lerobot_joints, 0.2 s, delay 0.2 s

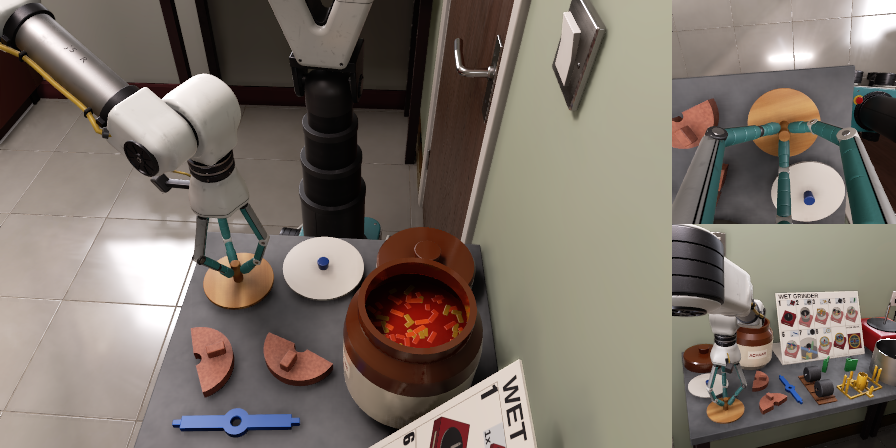R joints 111 28 -126 107 -81 61 98, 447 -56 41, 0 0 -100, -90 44 0, 12, tips 0 -12 199, 11 6 199, -11 6 199. Torso joints 328. Camera 949 233 703, -68 -16 -72, -22 98 -2
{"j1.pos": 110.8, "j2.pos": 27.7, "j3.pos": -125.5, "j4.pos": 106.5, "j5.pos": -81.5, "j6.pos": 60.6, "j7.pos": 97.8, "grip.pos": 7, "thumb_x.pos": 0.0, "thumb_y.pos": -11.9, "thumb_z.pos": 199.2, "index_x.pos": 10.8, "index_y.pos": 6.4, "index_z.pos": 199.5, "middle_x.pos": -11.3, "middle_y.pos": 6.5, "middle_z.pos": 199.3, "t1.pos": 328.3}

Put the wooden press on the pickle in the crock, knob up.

{"j1.pos": 116.3, "j2.pos": 28.4, "j3.pos": -120.0, "j4.pos": 106.4, "j5.pos": -74.7, "j6.pos": 67.8, "j7.pos": 87.1, "grip.pos": 0, "thumb_x.pos": 0.0, "thumb_y.pos": -2.7, "thumb_z.pos": 196.1, "index_x.pos": -0.9, "index_y.pos": -0.3, "index_z.pos": 194.4, "middle_x.pos": 0.4, "middle_y.pos": -0.2, "middle_z.pos": 194.3, "t1.pos": 328.4}
